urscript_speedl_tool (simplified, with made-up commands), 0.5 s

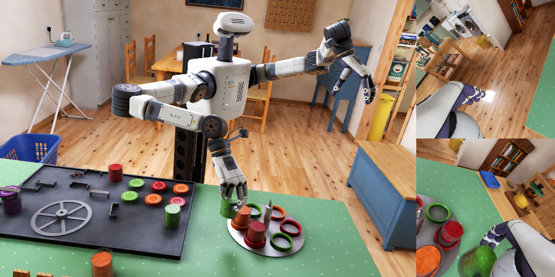R 117 541 758, -1 100 -1, 53 -1 -85, 48, tips 15 14 125, 24 77 125, 6 78 125, -10 42 56, -22 42 51. L 522 270 1040, 0 100 0, -75 0 66, 96, tips 15 12 123, 21 -106 124, 4 -106 125, -13 -107 122, -28 -104 102. Base. Camera 684, 4 42 91, 100 -9 0

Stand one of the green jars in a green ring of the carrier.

right: speedl(in_tool([0.208, -0.074, -0.042, 0.00, 0.01, 0.07]), a=5)
right: rq_move(166)
right: set_thumb([0.000, 0.000, 0.000])
right: set_index([0.000, 0.000, 0.000])
right: set_middle([0.000, 0.000, 0.000])
right: set_ring([0.000, 0.000, 0.000])
right: set_little([0.000, 0.000, 0.000])
left: speedl(in_tool([0.000, 0.000, 0.000, 0.00, 0.00, 0.00]), a=5)
left: rq_move(0)
left: set_thumb([0.000, 0.000, 0.000])
left: set_index([0.000, 0.000, 0.000])
left: set_middle([0.000, 0.000, 0.000])
left: set_ring([0.000, 0.000, 0.000])
left: set_little([0.000, 0.000, 0.000])
set_base([0.000, 0.000, 0.000])
